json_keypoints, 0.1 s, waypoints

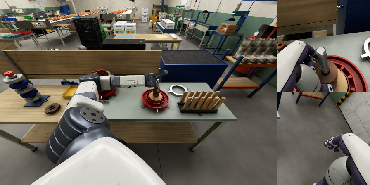R 491 -426 548, 0 0 -100, 100 0 0, 96, tips 15 -12 123, 21 106 124, 4 106 125, -13 107 122, -28 104 102. L 590 418 157, 43 -20 -88, -43 -90 0, 30, tips 14 -15 124, 15 -73 125, 7 -45 62, -10 -43 56, -22 -42 51. Head 50 43. Camera 104 63 647, 48 56 -68, 76 -65 0
{"right": {"points": [490.8, -425.9, 668.5, 432.8, -425.9, 548.5, 548.8, -425.9, 548.5], "thumb": [14.9, -12.0, 123.1], "index": [21.1, 105.6, 124.2], "middle": [3.9, 106.3, 125.3], "ring": [-12.5, 106.7, 121.6], "little": [-28.1, 104.4, 102.2]}, "left": {"points": [539.0, 442.8, 263.1, 579.7, 396.0, 157.4, 601.1, 440.7, 157.4], "thumb": [13.7, -14.7, 124.1], "index": [14.5, -73.3, 125.0], "middle": [6.6, -45.3, 62.4], "ring": [-9.7, -42.8, 56.1], "little": [-22.0, -42.1, 50.8]}, "head": [0.865, 0.742]}

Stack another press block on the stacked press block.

{"right": {"points": [490.0, -426.8, 668.4, 432.0, -426.7, 548.4, 548.0, -427.0, 548.4]}, "left": {"points": [538.6, 442.3, 263.3, 582.9, 403.3, 157.5, 597.1, 433.9, 157.5], "thumb": [15.0, -35.7, 120.2], "index": [17.3, -52.9, 120.1], "middle": [6.6, -44.9, 62.6], "ring": [-9.8, -43.0, 56.1], "little": [-20.9, -40.4, 52.0]}, "head": [0.863, 0.742]}
